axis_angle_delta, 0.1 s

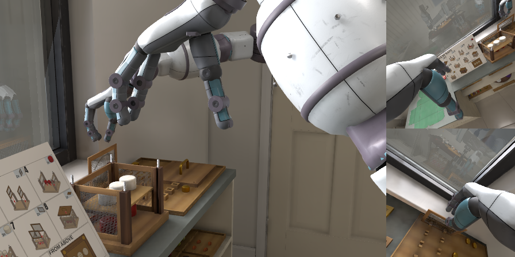R 936 -104 189, 5 0 -100, 100 -2 5, 16, tips 21 40 153, 34 76 154, 10 77 155. L 459 546 410, 0 1 -100, -100 2 0, 119, tips 21 14 152, 30 -130 154, 6 -130 154. Base. Camera 230 1171 543, 30 -93 -23, -95 -31 0

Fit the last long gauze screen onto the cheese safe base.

right position: 0.9 -1.8 -1.9; rotation: -0.26 -0.95 -0.15 0.3; gripper: 1.6; thumb: 0.0 0.0 0.0; index: 0.0 0.0 0.0; middle: 0.0 0.0 0.0
left position: 0.0 0.0 0.0
base: 0.0 0.0 0.0
